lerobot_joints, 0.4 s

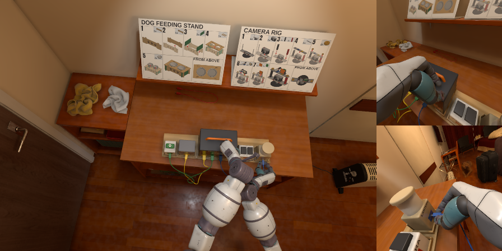R joints 75 6 -18 81 -43 -95 130, 958 -304 808, 77 -27 -58, -34 -94 -1, 0, tips 20 41 153, 25 68 155, 9 56 79. L joints 112 1 -58 54 27 -74 88, 1059 -123 926, 27 -39 -88, -83 -56 0, 7, tips 21 -39 153, 23 -78 155, 9 -54 93. Torso joints 292. Base. Camera 728 194 2181, 37 -8 -93, -19 -98 1
{"right_j1.pos": 75.0, "right_j2.pos": 6.3, "right_j3.pos": -18.2, "right_j4.pos": 80.8, "right_j5.pos": -43.1, "right_j6.pos": -95.3, "right_j7.pos": 129.5, "right_grip.pos": 0, "right_thumb_x.pos": 20.5, "right_thumb_y.pos": 41.4, "right_thumb_z.pos": 152.8, "right_index_x.pos": 24.6, "right_index_y.pos": 67.9, "right_index_z.pos": 155.1, "right_middle_x.pos": 9.0, "right_middle_y.pos": 55.8, "right_middle_z.pos": 78.9, "left_j1.pos": 112.2, "left_j2.pos": 1.4, "left_j3.pos": -58.3, "left_j4.pos": 54.1, "left_j5.pos": 27.3, "left_j6.pos": -73.8, "left_j7.pos": 88.4, "left_grip.pos": 6, "left_thumb_x.pos": 21.3, "left_thumb_y.pos": -38.5, "left_thumb_z.pos": 153.5, "left_index_x.pos": 23.5, "left_index_y.pos": -77.7, "left_index_z.pos": 155.2, "left_middle_x.pos": 8.8, "left_middle_y.pos": -54.4, "left_middle_z.pos": 92.7, "t1.pos": 292.0, "forward.pos": 0.0, "left.pos": 0.0, "turn_left.pos": 0.0}

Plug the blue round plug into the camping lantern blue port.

{"right_j1.pos": 74.5, "right_j2.pos": 6.3, "right_j3.pos": -18.2, "right_j4.pos": 81.6, "right_j5.pos": -43.3, "right_j6.pos": -95.5, "right_j7.pos": 129.3, "right_grip.pos": 0, "right_thumb_x.pos": 23.8, "right_thumb_y.pos": 52.5, "right_thumb_z.pos": 149.8, "right_index_x.pos": 26.4, "right_index_y.pos": 54.8, "right_index_z.pos": 150.4, "right_middle_x.pos": 9.0, "right_middle_y.pos": 55.8, "right_middle_z.pos": 78.9, "left_j1.pos": 111.9, "left_j2.pos": 1.2, "left_j3.pos": -58.7, "left_j4.pos": 53.5, "left_j5.pos": 26.9, "left_j6.pos": -73.2, "left_j7.pos": 88.7, "left_grip.pos": 9, "left_thumb_x.pos": 20.3, "left_thumb_y.pos": -34.5, "left_thumb_z.pos": 153.5, "left_index_x.pos": 23.5, "left_index_y.pos": -77.6, "left_index_z.pos": 155.3, "left_middle_x.pos": 8.8, "left_middle_y.pos": -54.4, "left_middle_z.pos": 92.4, "t1.pos": 291.8, "forward.pos": 0.0, "left.pos": 0.1, "turn_left.pos": 0.0}
